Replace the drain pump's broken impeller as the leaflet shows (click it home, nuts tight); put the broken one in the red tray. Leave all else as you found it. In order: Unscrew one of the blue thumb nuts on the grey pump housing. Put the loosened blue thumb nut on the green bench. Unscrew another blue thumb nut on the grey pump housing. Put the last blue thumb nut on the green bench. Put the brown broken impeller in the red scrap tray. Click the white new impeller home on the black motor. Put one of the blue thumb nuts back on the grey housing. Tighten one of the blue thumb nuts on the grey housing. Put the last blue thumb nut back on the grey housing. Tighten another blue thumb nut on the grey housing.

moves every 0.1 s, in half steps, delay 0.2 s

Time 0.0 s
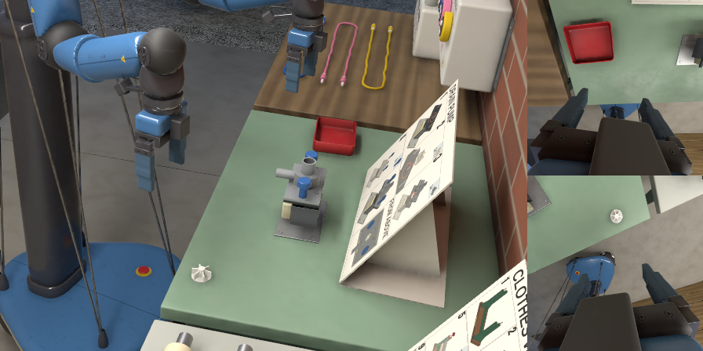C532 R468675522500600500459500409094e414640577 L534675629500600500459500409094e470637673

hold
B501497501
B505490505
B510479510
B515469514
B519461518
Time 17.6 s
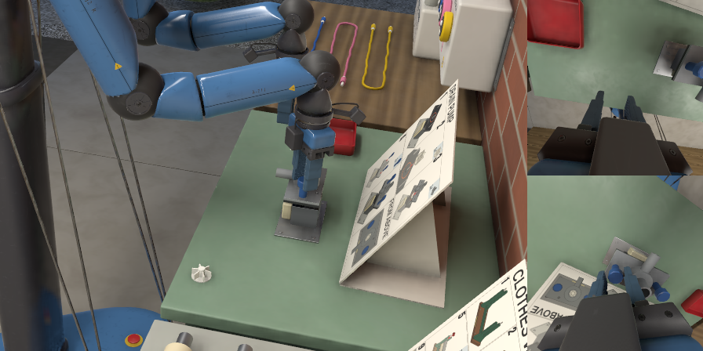C532 R534689544500600500456500590033e457636524 L526686606500600500481500402040e448643620

R500498500500484500500
R500500500500444500500
R500500500500404500500
R498500499500388500500
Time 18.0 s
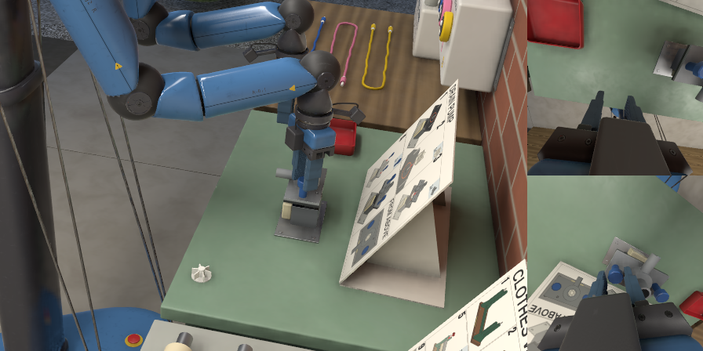C532 R534689544500600500451500587032e457636524 L526686606500600500481500402040e448643620

R498498499500384500500
R498498499500382500492
R500498500500384500500
R500498500500384500500
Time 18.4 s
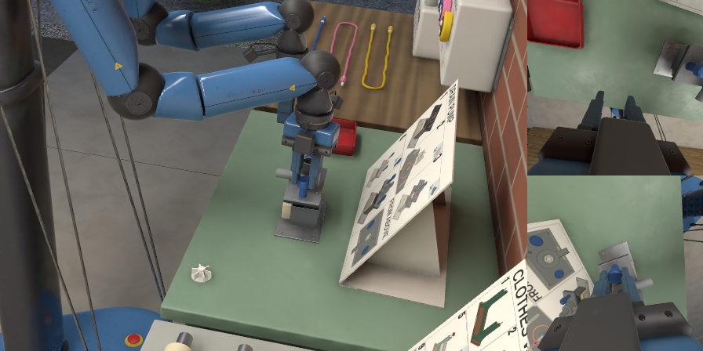C532 R534689544500600500403500525025e457636524 L526686606500600500481500402040e448643620

R500498500500384500500
R500498500500384500500
R500498500500382500500
R498498499500382500500
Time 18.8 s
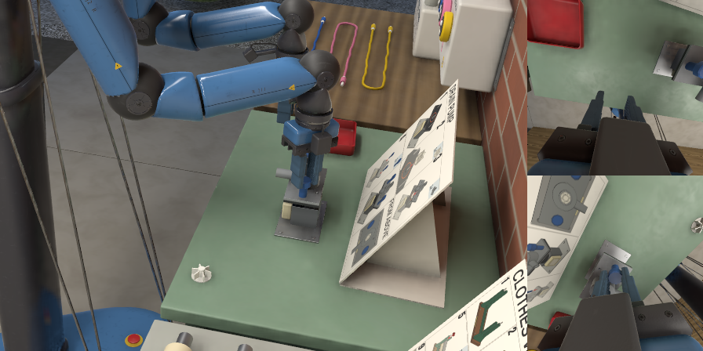C532 R534689544500600500420500440024e457636524 L526686606500600500481500402040e448643620

R498498499500384500500
R500498500500384500500
R500496500500384500500
R500496500500384500500
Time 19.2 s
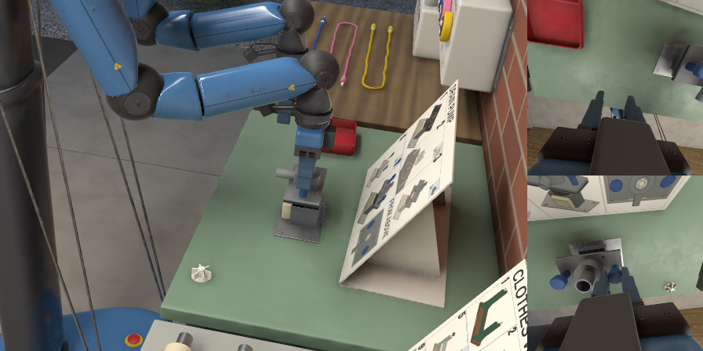C532 R534689544500600500497500400024e456636524 L526686606500600500481500402040e448643620

R500496500500382500500
R500496500500382500500
R500496500499384502500
R498496499499384502500
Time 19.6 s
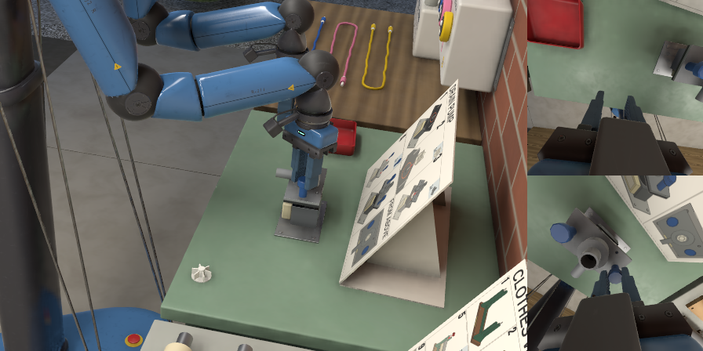C532 R534689544500600500577500436024e456636524 L526686606500600500481500402040e448643620

R498496499500384500500
R500496500500384500500
R500496500500382500500
R500496500500382500500
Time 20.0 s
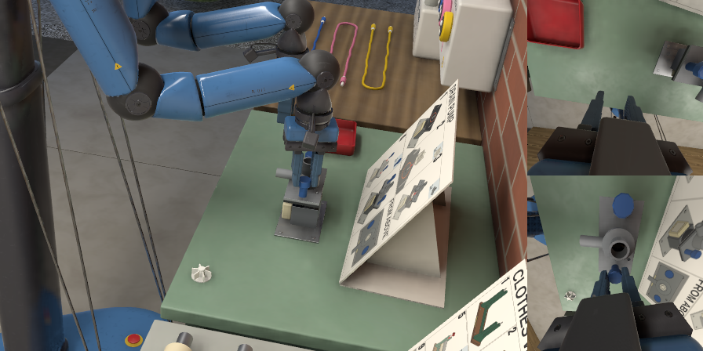C532 R534689544500600500598500520024e456636524 L526686606500600500481500402040e448643620

R498496499500384500500
R498494499500384500500
R498494499500392500500
R498494499500432500500
